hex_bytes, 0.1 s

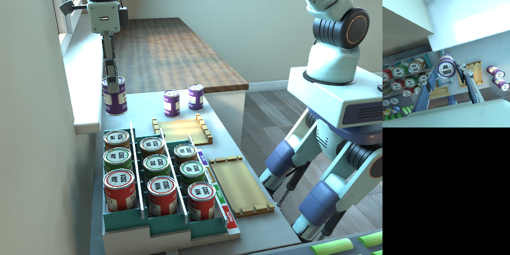R -190 279 748, 1 100 0, -21 0 98, 53. Base. Camera 1299, 0 48 88, 100 0 0

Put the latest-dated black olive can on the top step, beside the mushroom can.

80C75A7FB800800800B5A800800800
